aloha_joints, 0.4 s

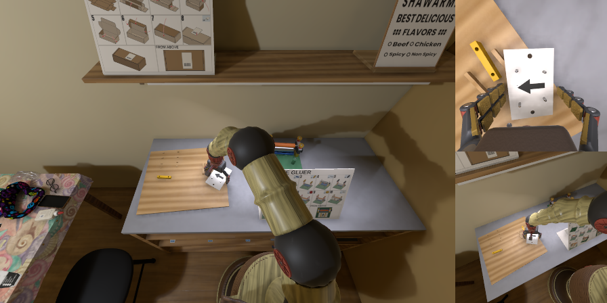R joints -37 33 33 78 0 34 54, 530 381 24, 1 1 -100, -28 -96 -1, 116. Torso joints 268. Base. Camera 52 214 931, 60 13 -79, 22 -98 0
[-0.651, 0.580, 0.577, 1.364, -0.004, 0.601, 0.940, 0.88, 0.268, 0.000, 0.000, 0.000]

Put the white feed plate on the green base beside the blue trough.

[-0.652, 0.583, 0.579, 1.364, -0.004, 0.596, 0.941, 0.58, 0.268, 0.000, 0.000, 0.000]
